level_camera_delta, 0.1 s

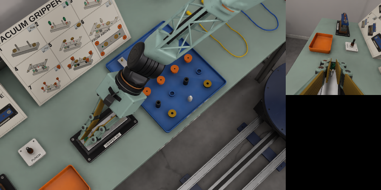R -176 1226 321, -55 68 -48, -66 0 75, 15. Base. Camera 1301, 0 93 36, 100 0 0

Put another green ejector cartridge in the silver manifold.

R500500500500500500510 B500500500
